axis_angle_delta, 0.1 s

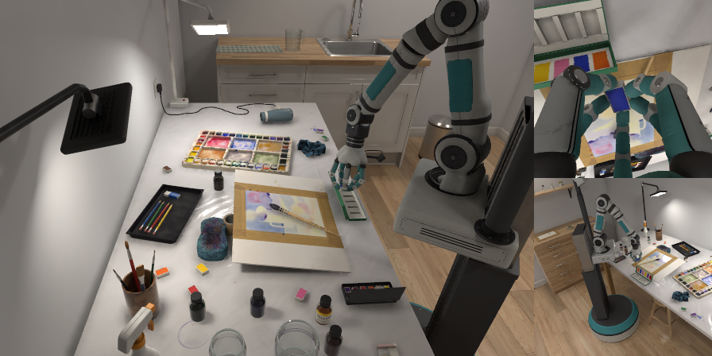R 367 -25 150, -3 22 -98, 48 86 18, 29, tips 0 -25 146, 15 -4 142, 10 13 142, -16 21 146, -23 -8 146. Base. Camera 96 1076 891, 39 -74 -55, -87 -48 3

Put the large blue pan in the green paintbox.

position: -2.7 -5.8 -0.6; rotation: 0.02 0.07 -1.00 7.3; gripper: 1.5; thumb: 0.1 0.8 -0.4; index: -0.1 0.0 0.0; middle: 0.0 0.0 0.0; ring: 0.2 -1.2 -0.5; little: 0.5 0.2 -0.2
base: 0.0 0.0 0.0
